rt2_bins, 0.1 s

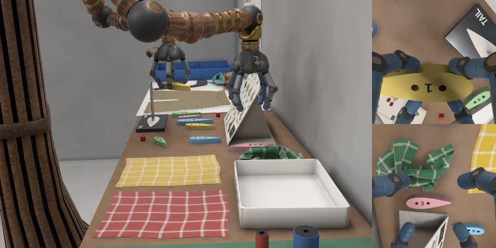R 650 -340 209, 0 0 -100, -50 87 0, 100, tips 0 -60 179, 60 0 179, 0 60 179, -60 0 179. L 511 151 216, 1 -1 -100, -93 37 -1, 66, tips 0 43 178, 43 2 177, -2 -43 177, -44 -1 178. Base. Camera 3 -1629 522, 29 92 -26, 95 -31 -4

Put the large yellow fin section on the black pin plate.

0 128 128 128 128 128 128 124 128 128 128 128 128 128 128 128 128 128 128 128 126 137 133 128 128 116 189 128 128 128 128 128 128 128 128 128 128 128 128 128 128 128
